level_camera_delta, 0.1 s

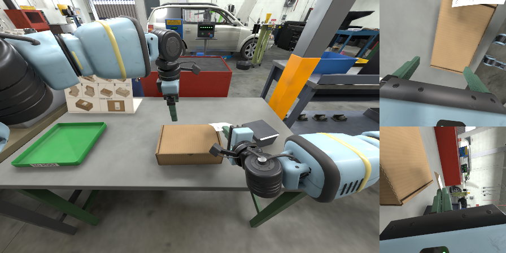R 131 311 336, -13 26 96, -3 -97 26, 0. L -55 267 412, 5 100 7, 3 7 -100, 107. Base. Head 0 41. Camera 474, 0 66 75, 100 0 0

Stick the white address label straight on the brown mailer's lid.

R439500501500506500503 L500500500500500500500 B500500500
